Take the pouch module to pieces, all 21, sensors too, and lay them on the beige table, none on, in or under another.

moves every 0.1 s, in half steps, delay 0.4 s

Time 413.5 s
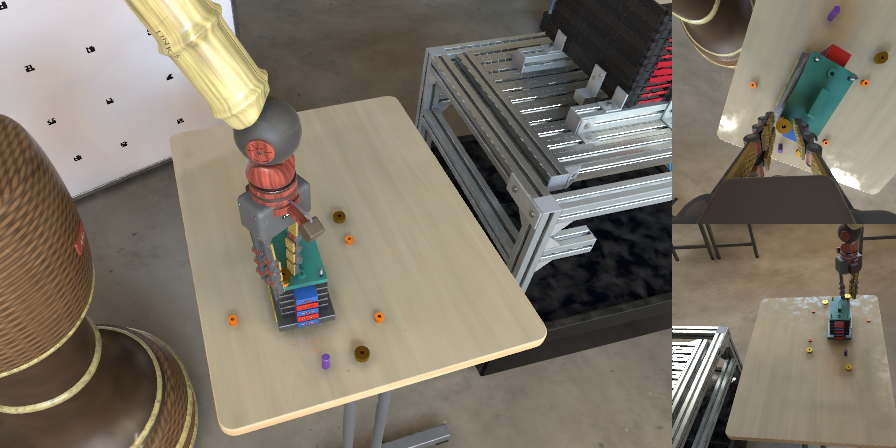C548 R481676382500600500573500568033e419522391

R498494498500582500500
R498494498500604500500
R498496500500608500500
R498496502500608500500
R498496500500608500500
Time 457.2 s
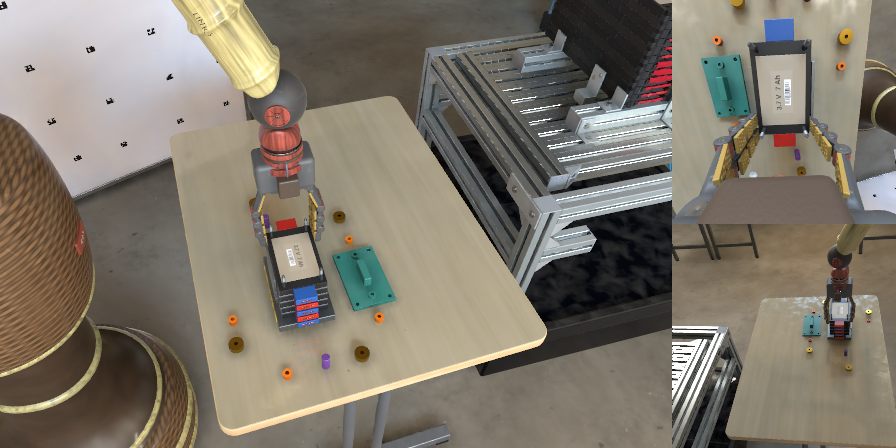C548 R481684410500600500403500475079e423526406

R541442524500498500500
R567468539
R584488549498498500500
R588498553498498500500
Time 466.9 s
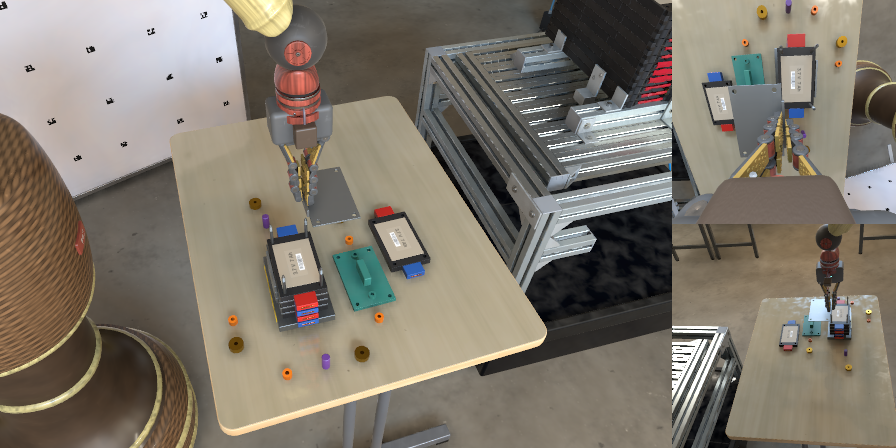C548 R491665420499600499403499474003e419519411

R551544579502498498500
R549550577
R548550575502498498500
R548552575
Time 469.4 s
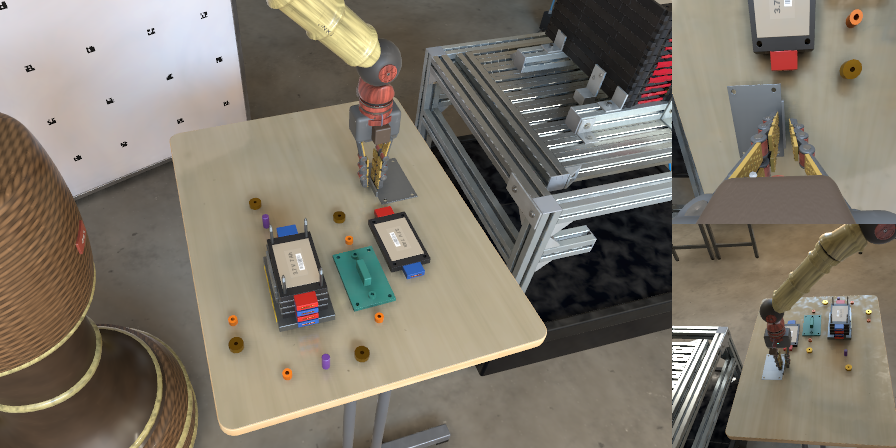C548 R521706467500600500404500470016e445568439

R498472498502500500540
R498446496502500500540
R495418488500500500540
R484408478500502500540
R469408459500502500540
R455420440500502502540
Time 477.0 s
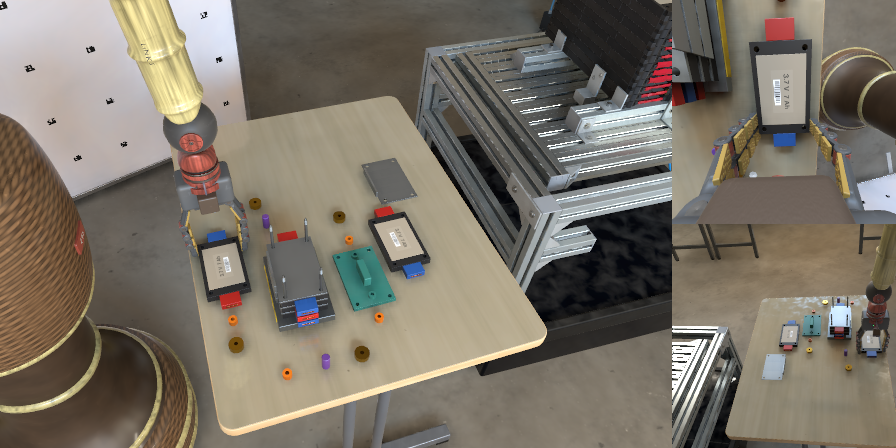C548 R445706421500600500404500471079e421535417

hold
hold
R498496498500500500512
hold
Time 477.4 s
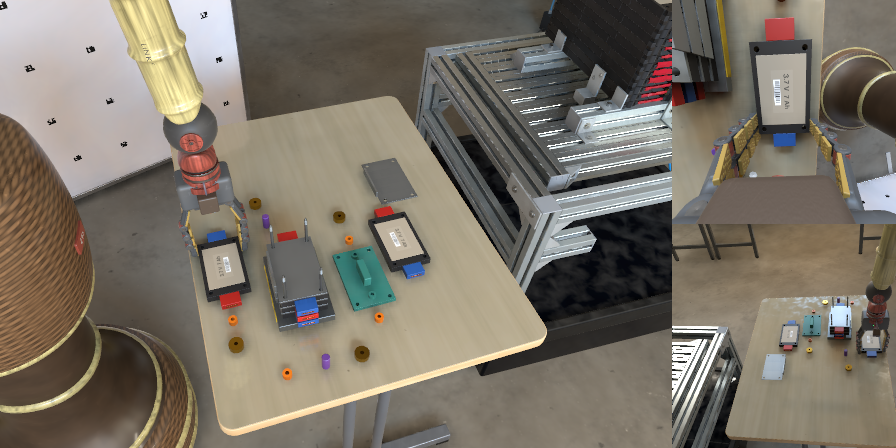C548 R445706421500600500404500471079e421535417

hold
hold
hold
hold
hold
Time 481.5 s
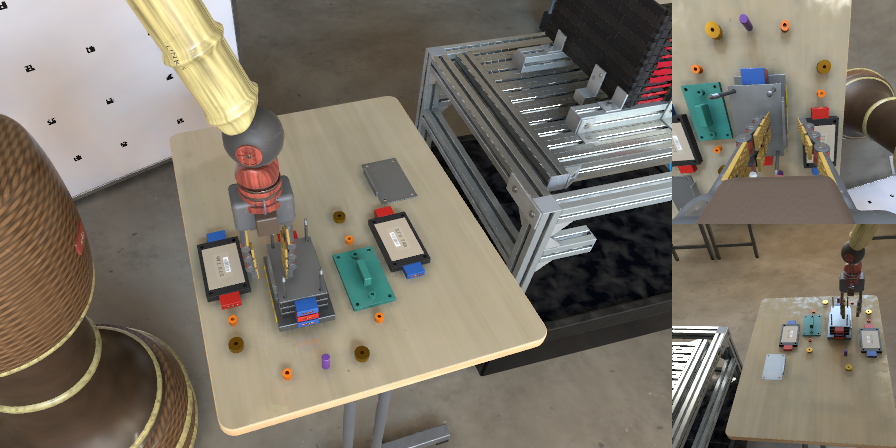C548 R474689394500600500403500475036e423527398

hold
R498498500500500500480
hold
hold
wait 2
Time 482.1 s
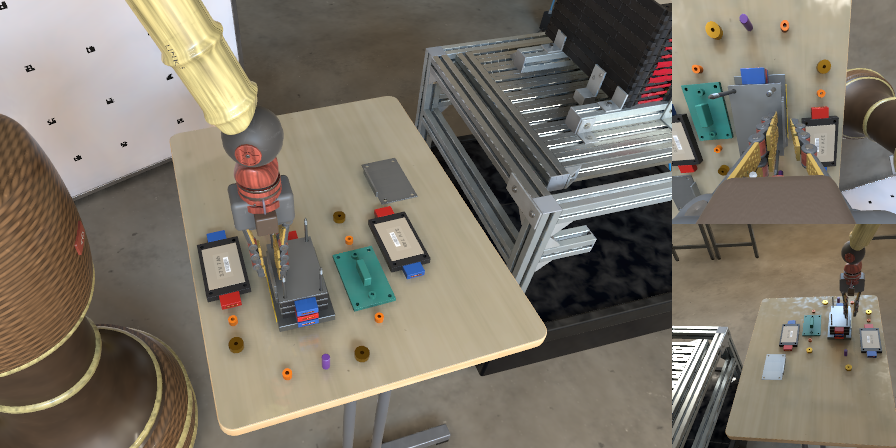C548 R474689394500600500403500475020e423527398

hold
hold
hold
hold
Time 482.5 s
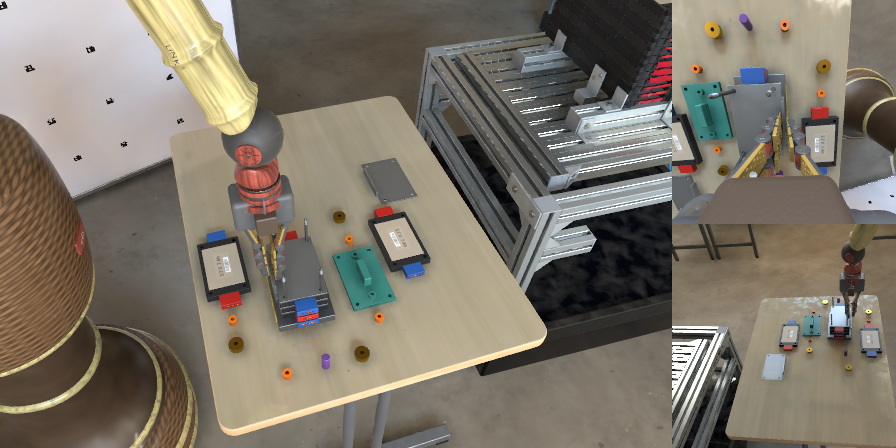C548 R474689394500600500403500475004e423527398

hold
R498484500
R498460500
R498430498
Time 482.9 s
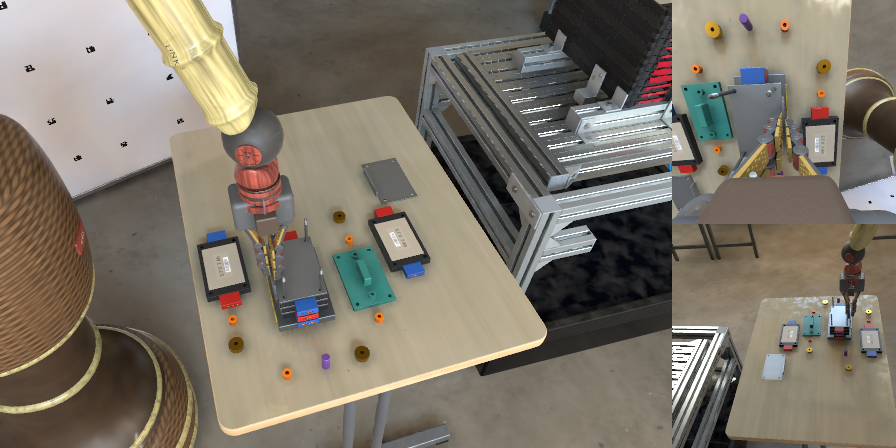C548 R474689394500600500403500475003e423527398

R498404498
R511402505
R532424515
R561456526
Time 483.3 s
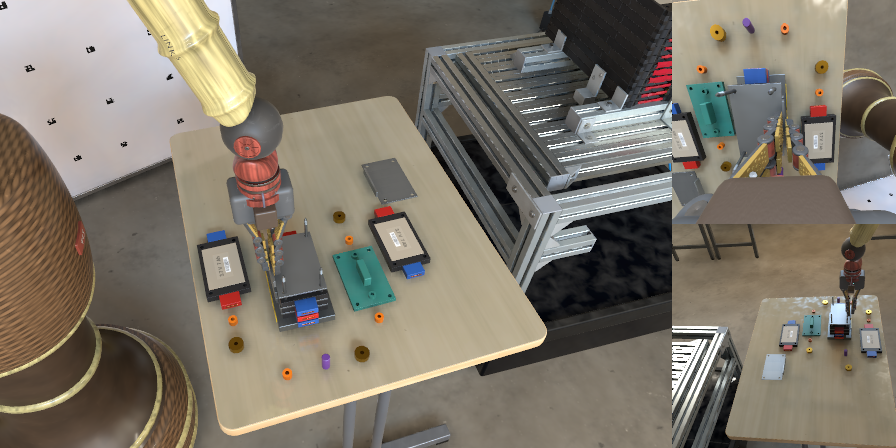C548 R474681394500600500403500475003e418522398

R584482533500498500500
R595494538
R595496540
R593502540502498498500
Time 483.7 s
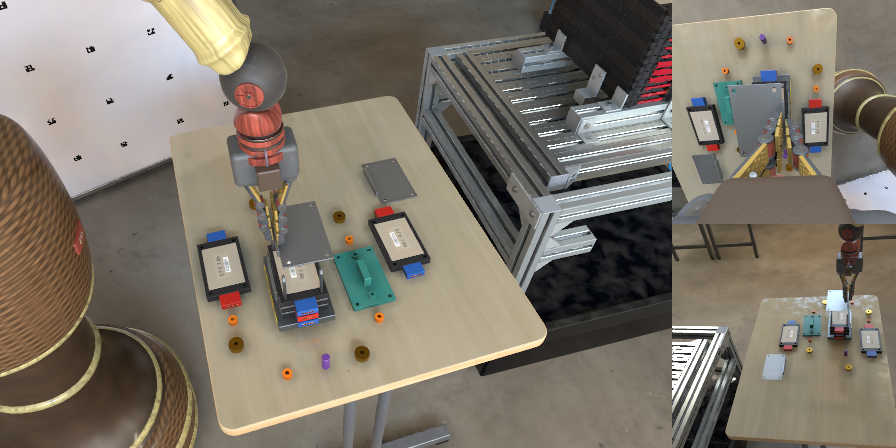C548 R481665397500600500403500475003e414515400

R591512538
R590524536
R588534537500498496500
R586540535
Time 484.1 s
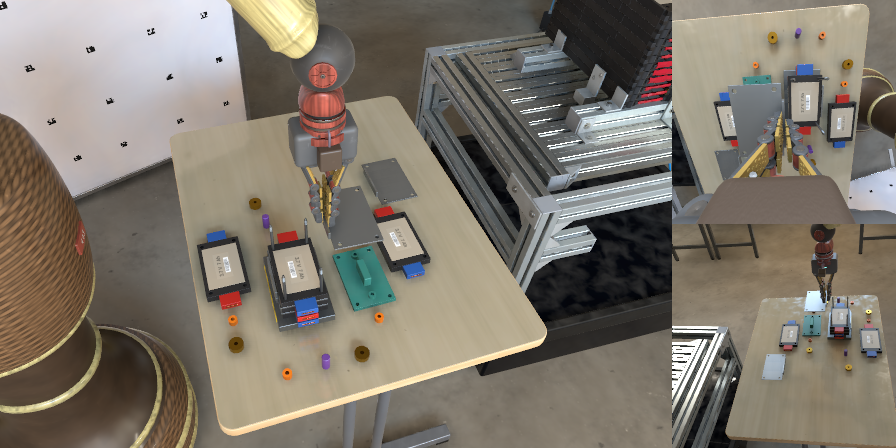C548 R502666406499600500404499474003e425524404

R586542535
R586540535502498498500
R586540535
R584542533
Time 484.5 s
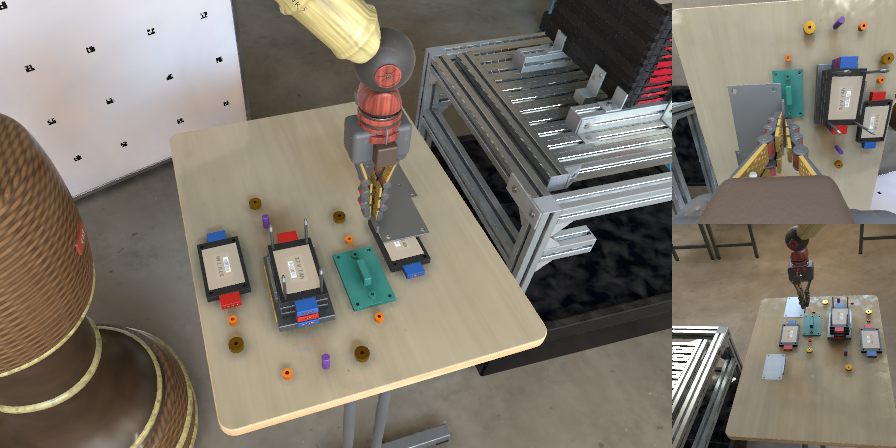C548 R522673414499600499404499472003e438539408

R580548532502498496500
R565556527
R544568517
R523570510
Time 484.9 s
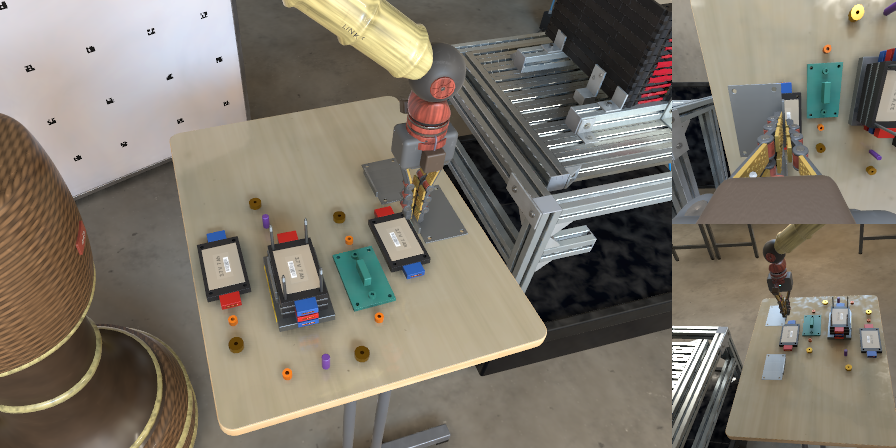C548 R541683421498600500404498472003e450560412

R508562503
R500544498
R498526498
R496512498500500498500
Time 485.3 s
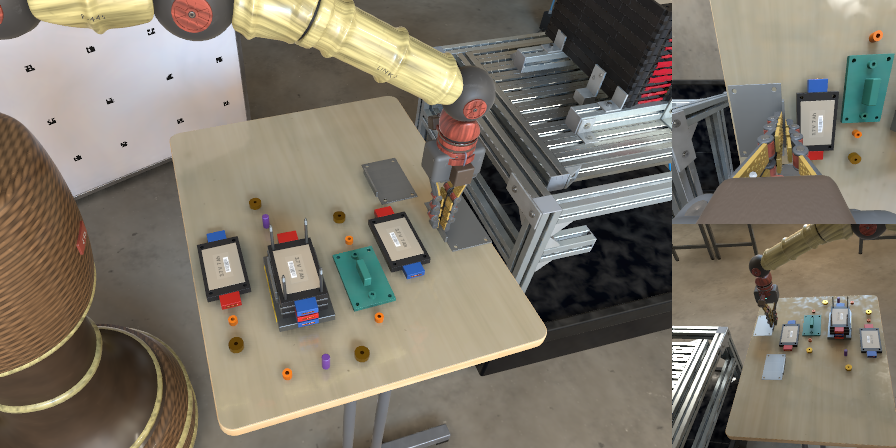C548 R552698426499600500404499471003e456583415

hold
R496498498
hold
hold
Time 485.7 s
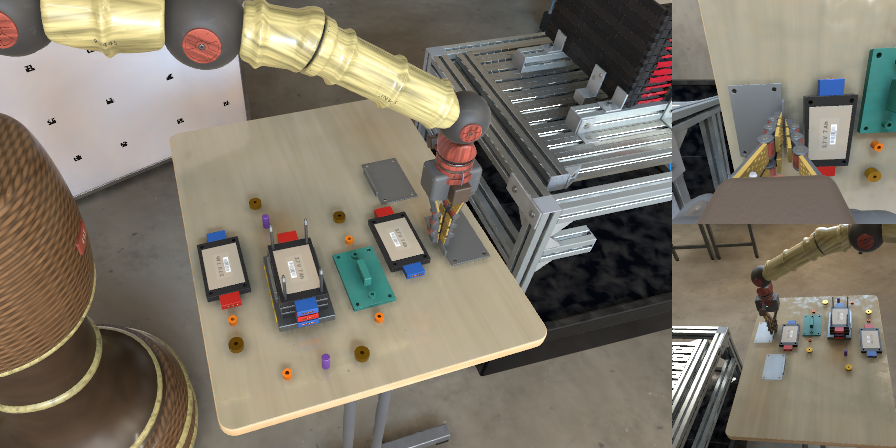C548 R552705426500600500404500471003e457589415

R496496498500500500510
hold
hold
hold
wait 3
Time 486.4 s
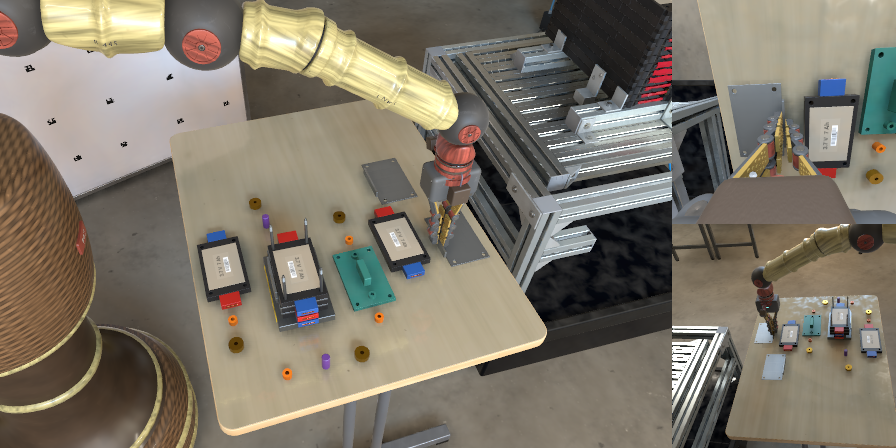C548 R552705426500600500404500471003e457589415

hold
hold
hold
R498472498500500500540
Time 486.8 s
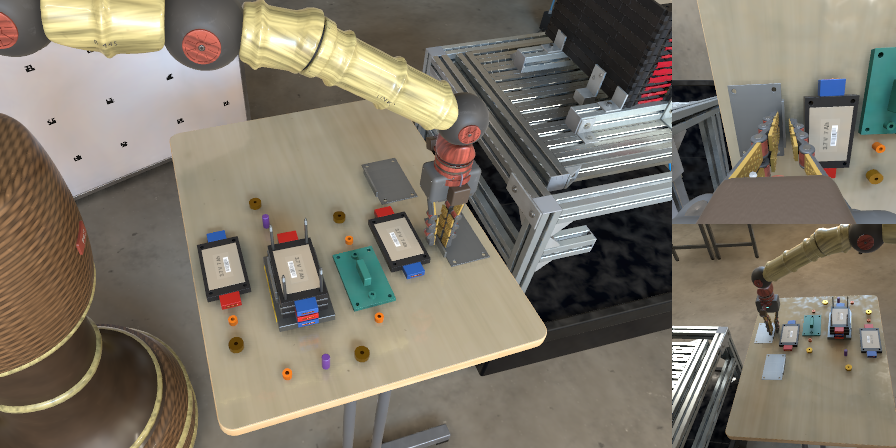C548 R552705426500600500404500471016e457590415

R496444498500500500540
R486416498500500500540
R469406493500500500540
R446412488500502500540
R424426482500502502540
R409438478500502502540
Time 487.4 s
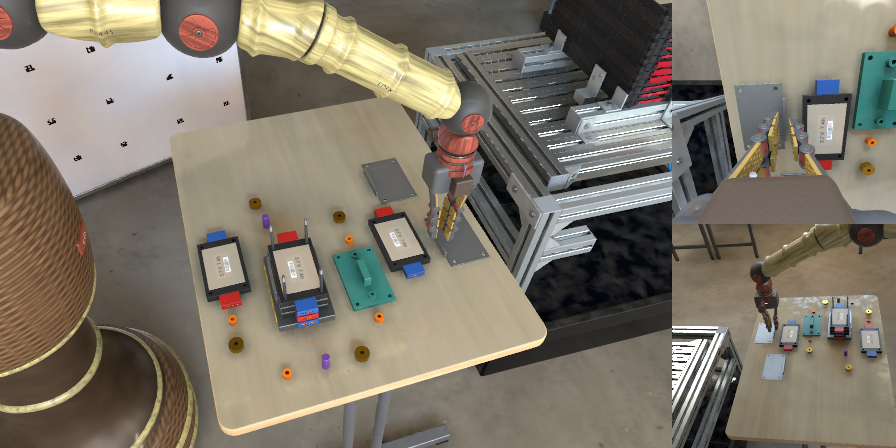C548 R551696425500600500404500471017e456580415

R407442476500502502540
R403446476500502502540
R401450477500502502540
R397462475
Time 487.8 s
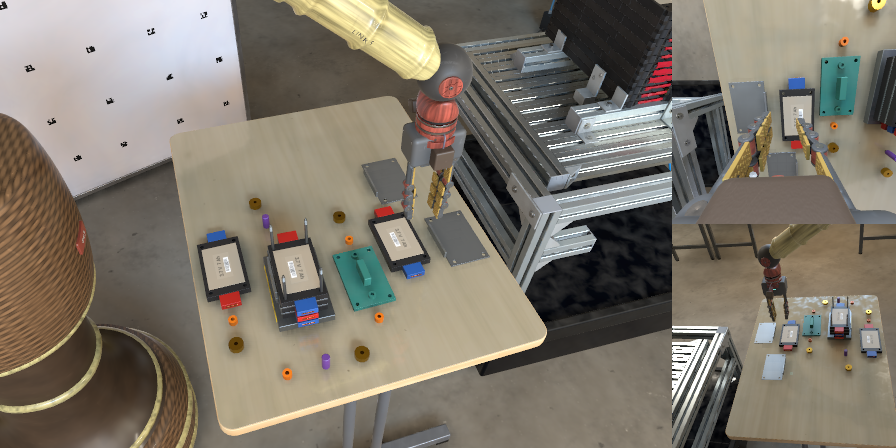C548 R537680422501600500404501472049e447553413

R395478473
R393492473498502504500
R393500475
R399504477500502504500
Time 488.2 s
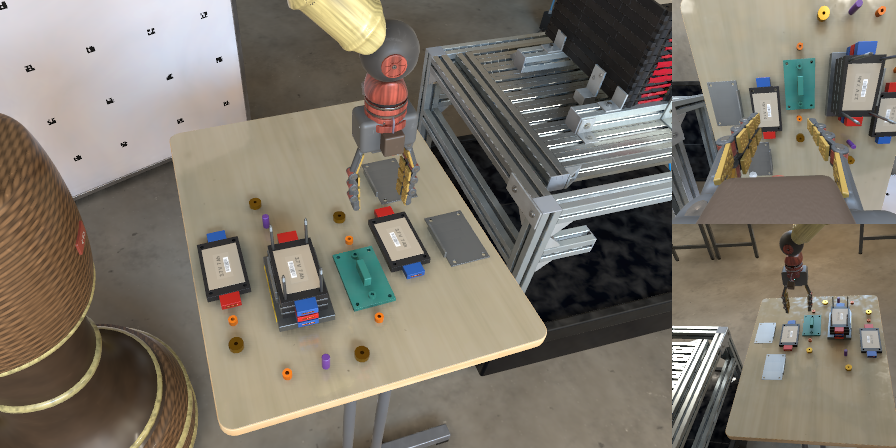C548 R516670418502600500404502473084e433533410

R409504478500502502500
R428502482
R446500488
R471500493
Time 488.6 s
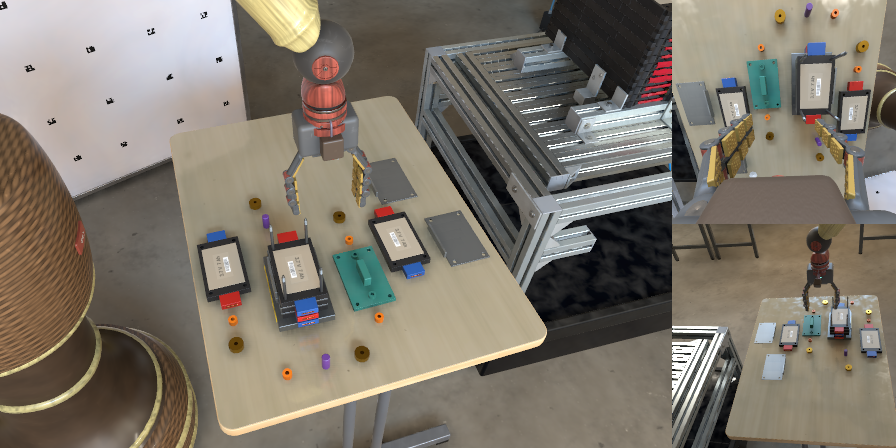C548 R493669413501600500403501474097e421522407

R490498497
hold
hold
hold
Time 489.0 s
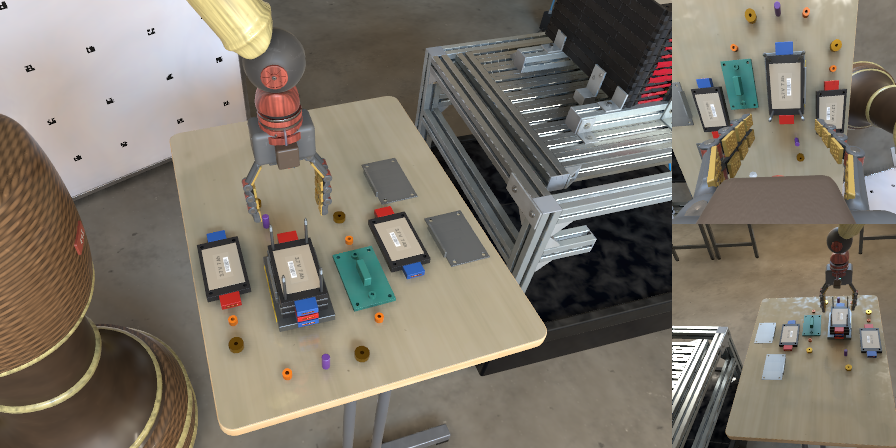C548 R481670410501600500403501475097e416518406

R498514498
R500536498
R500560498
R500570498
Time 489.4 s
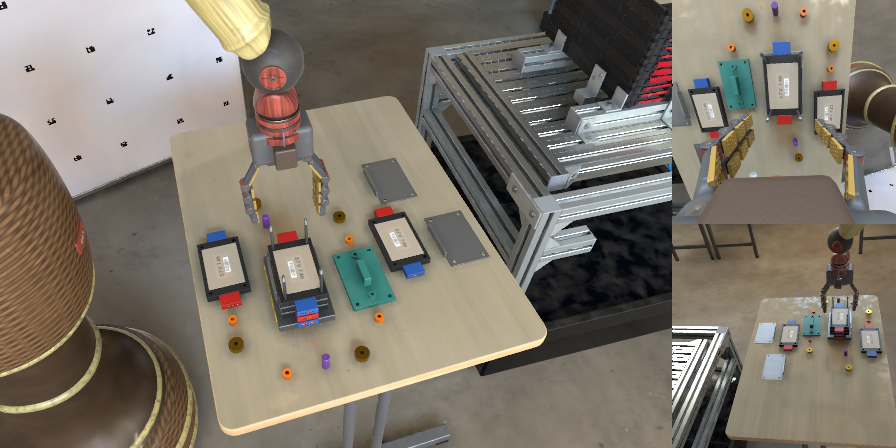C548 R481670410500600500403500475098e416518406

R498570498
R498558500
R496542500
R496526498
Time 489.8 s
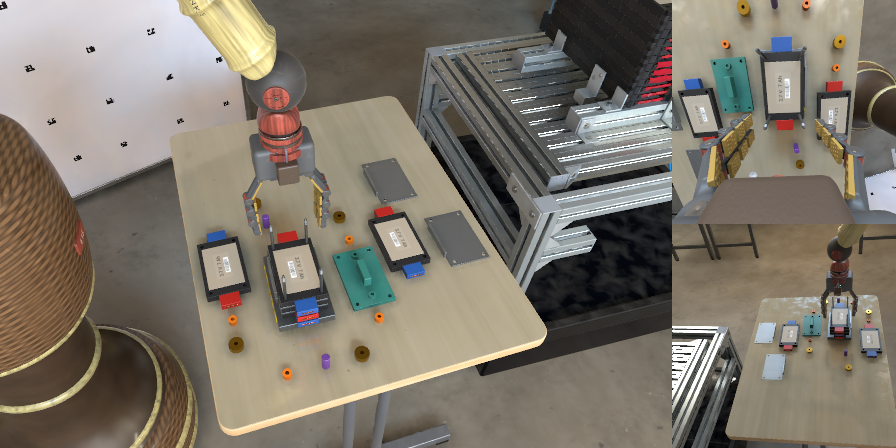C548 R482682410500600500403500475098e422526406

R498510498
hold
hold
hold
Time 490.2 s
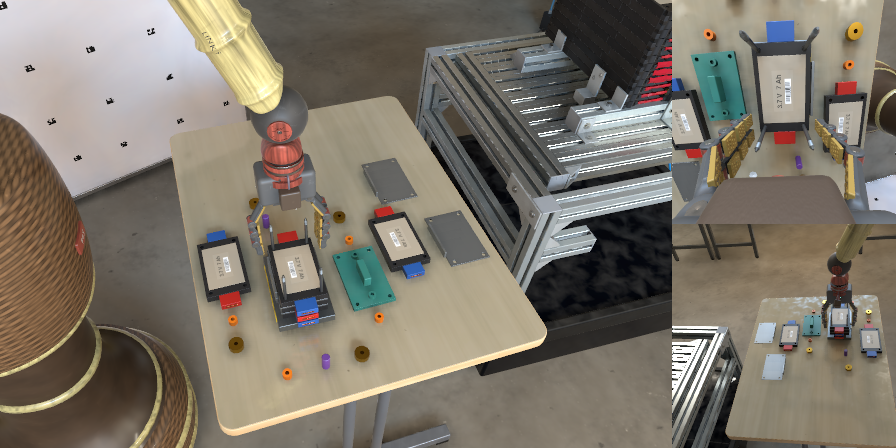C548 R481693410500600500403500475098e427533407

R498498500500500500471
hold
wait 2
R498496498
hold
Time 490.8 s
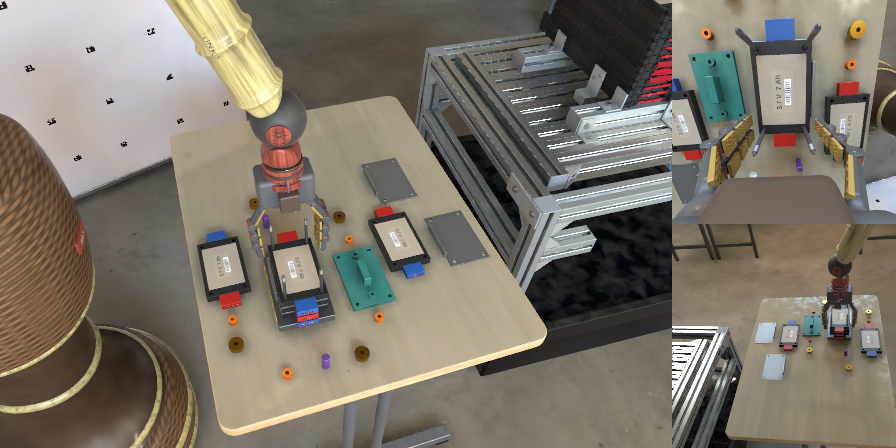C548 R481693410500600500403500475097e428533407

hold
hold
hold
hold
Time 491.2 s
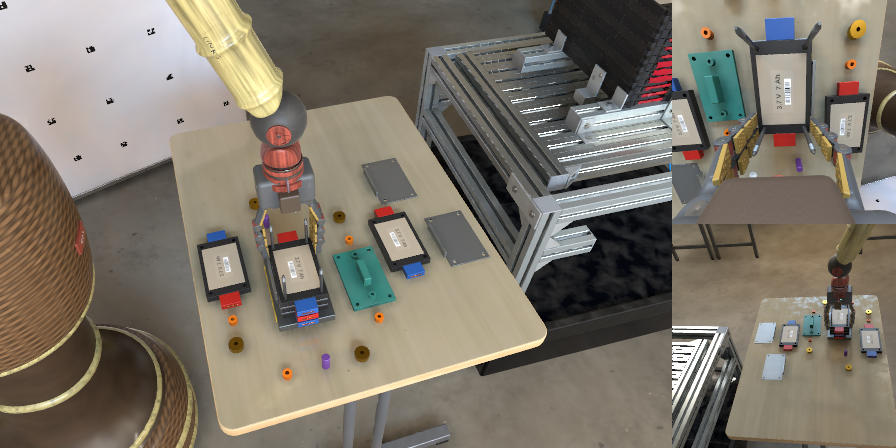C548 R481693410500600500403500475080e428533407

R500488498
R500474498
R500452498
R498432500
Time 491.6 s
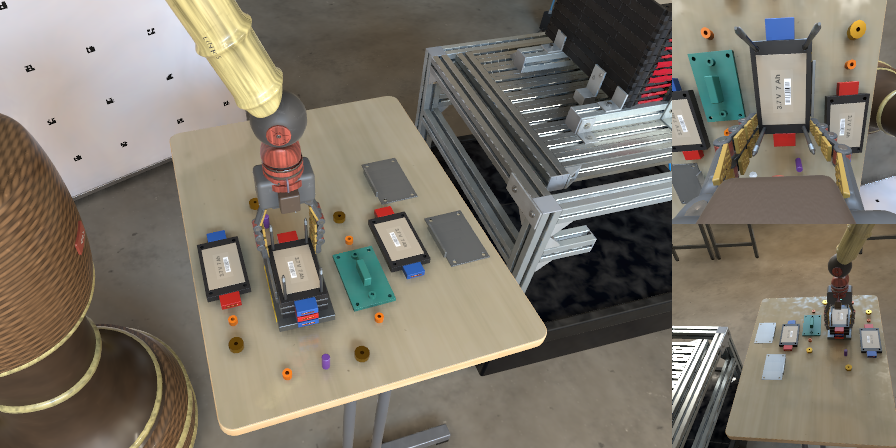C548 R481693410500600500403500475079e428533407

R498418500
R498412500
R498418514
R496432541
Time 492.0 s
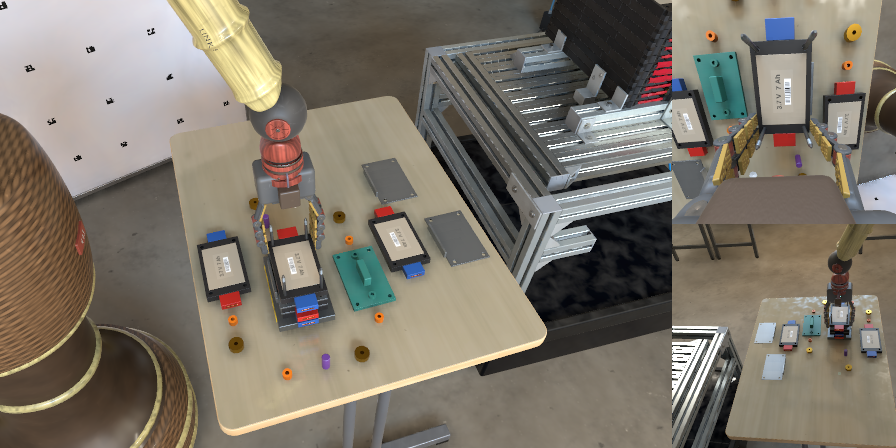C548 R482687410500600500403501475079e423527406

R494454573
R495476599
R494492611500498500500
R490498614
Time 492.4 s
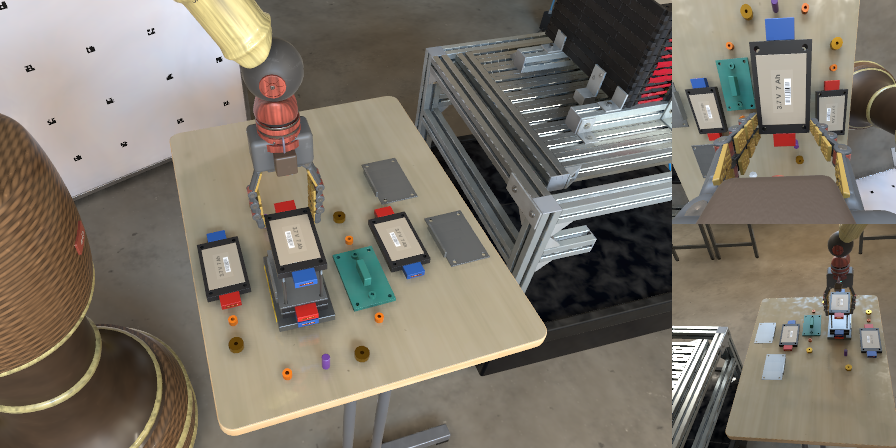C548 R481670412501600500403501475079e415517408

R490498612502496500500
R490498610
R493512601502498500500
R493538587502498500500
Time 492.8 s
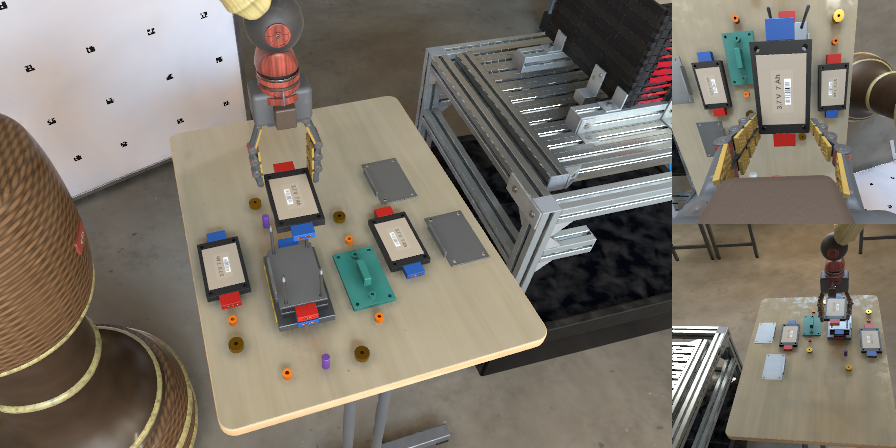C548 R480666434500600499403500474079e413517419

R497570561502498500500
R499594528
R499606506
R498606496502498498500
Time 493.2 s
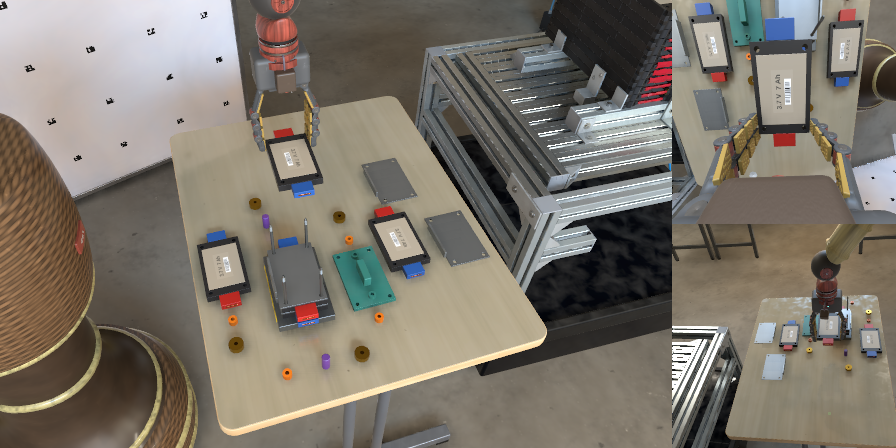C548 R479668457500600499404500472079e415522431

R498592496
R498574496
R498554496
R498534496
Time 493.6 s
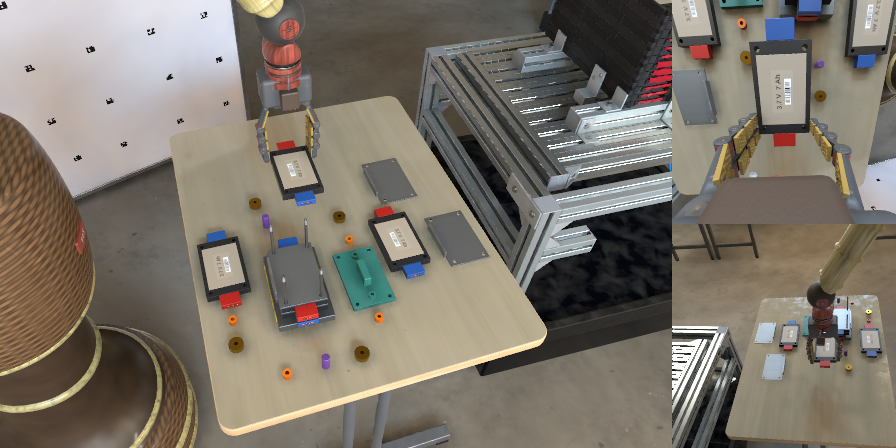C548 R479689463499600500404499471079e424536438

R500516496
hold
hold
hold
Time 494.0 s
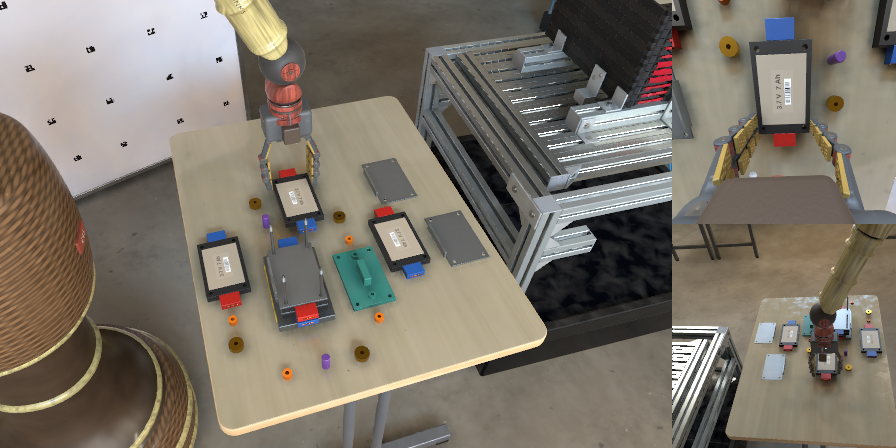C548 R479704463500600500404500471079e428545440

hold
R500496498
hold
hold
